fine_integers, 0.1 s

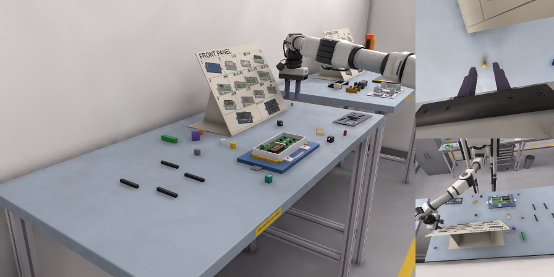R 826 -372 46, -2 0 -100, 100 -2 -2, 32. Base. Camera 166 1105 416, 57 -75 -34, -80 -60 0
82632,-37204,4560,-22267,-21916,228,3250,0,0,0

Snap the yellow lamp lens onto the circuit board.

82561,-37274,3161,-22260,-21908,227,3250,10,1,0
